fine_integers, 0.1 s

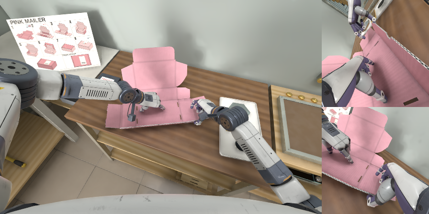R 512 -158 48, 11 33 -94, 98 12 16, 44, tips 15 7 121, 15 87 122, 7 44 74, -10 41 66, -22 39 60. L 567 41 13, 27 2 -96, -12 99 -1, 72, tips 15 13 123, 15 -104 124, 6 -44 74, -10 -40 66, -22 -39 59. Base. Head 0 55. Camera 118 0 657, 58 0 -81, 0 -100 0
51201,-15796,4764,-19370,-22494,-4889,4374,1516,664,12094,1503,8705,12241,662,4372,7433,-982,4051,6578,-2171,3876,5958,56707,4113,1306,-1674,28618,95,7183,1519,1276,12283,1539,-10445,12388,605,-4368,7387,-996,-4004,6572,-2155,-3908,5944,0,0,0,-9,9515

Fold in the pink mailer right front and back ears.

53608,-15368,4398,-19361,-22486,-4859,3083,1554,1425,10880,1602,7661,10717,663,4373,7443,-984,4057,6554,-2113,3922,5937,56397,4414,-197,-1669,28772,218,5729,2323,-216,12681,1893,-9116,12774,652,-4363,7408,-1001,-4011,6630,-2125,-3913,5990,-12,-1,0,-13,9514
